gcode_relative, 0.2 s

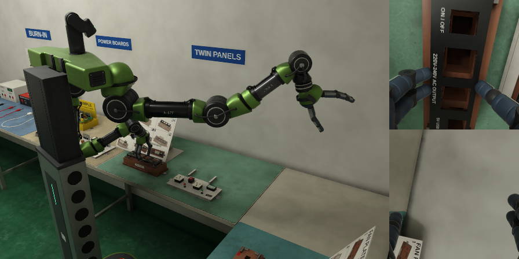R 597 -841 1366, 52 -63 -58, 37 -45 81, 126, tips 0 -75 146, 12 73 146, -12 74 147. L 391 141 892, -3 -1 -100, 97 23 -3, 53, tips 0 34 145, 12 -35 147, -12 -35 147. Base. Camera -551 -1365 1831, 61 68 -41, 74 -67 -2

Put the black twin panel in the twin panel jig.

T2 G91 G1 X0.3 Y0.3 Z-3.7 A0.2 B-0.1 C0.0 S37.8
